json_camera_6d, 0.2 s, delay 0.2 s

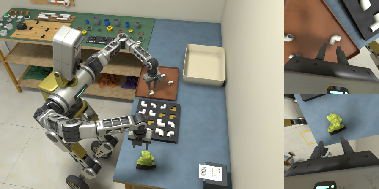R -8 264 1271, 2 68 73, 98 13 -15, 55. L 68 -54 1739, 1 68 73, -90 32 -28, 32. Base. Camera 1292, -2 -68 -73
{"right": {"position": [-0.008, 0.264, 1.271], "rotation": [0.195, -0.720, 0.666, 0.981, 0.131, -0.145], "gripper": 0.055}, "left": {"position": [0.068, -0.054, 1.739], "rotation": [0.426, 0.658, -0.621, -0.905, 0.319, -0.282], "gripper": 0.032}, "base": [0.000, 0.000, 0.000]}

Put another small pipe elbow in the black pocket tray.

{"right": {"position": [-0.008, 0.265, 1.271], "rotation": [0.195, -0.720, 0.666, 0.981, 0.131, -0.145], "gripper": 0.055}, "left": {"position": [0.068, -0.042, 1.751], "rotation": [0.425, 0.658, -0.621, -0.905, 0.318, -0.282], "gripper": 0.032}, "base": [0.000, 0.000, 0.000]}
